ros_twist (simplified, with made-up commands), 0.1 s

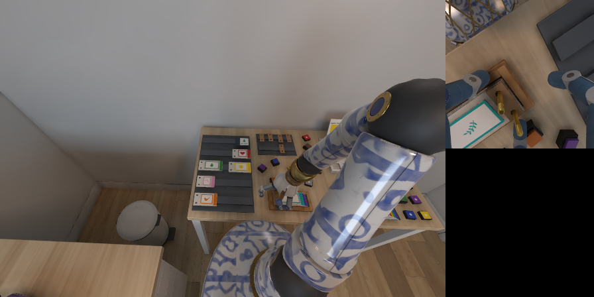R 339 -38 41, 1 25 -97, 88 45 12, 77, tips 0 -47 147, 39 22 147, -41 24 147. Base. Camera 16 153 743, 62 1 -78, 2 -100 0

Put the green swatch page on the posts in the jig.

twist: {linear: {x: 0.000, y: 0.000, z: 0.000}, angular: {x: 0.00, y: 0.00, z: 0.00}}
gripper: {position: 0.080}
thumb: {thumb_x: 0.000, thumb_y: 0.000, thumb_z: 0.000}
index: {index_x: 0.000, index_y: 0.000, index_z: 0.000}
middle: {middle_x: 0.000, middle_y: 0.000, middle_z: 0.000}
cmd_vel: {linear: {x: 0.000, y: 0.000}, angular: {z: 0.00}}
